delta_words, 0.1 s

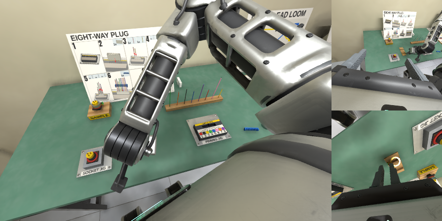R -95 388 169, -14 92 37, -99 -14 -3, 16. L -373 56 -90, 7 51 86, 99 8 -12, 110. Base. Head -29 50. Camera 443, 0 77 64, 100 0 0

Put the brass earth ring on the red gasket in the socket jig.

R down 1 away 1 L right 0 B500500500 E501500
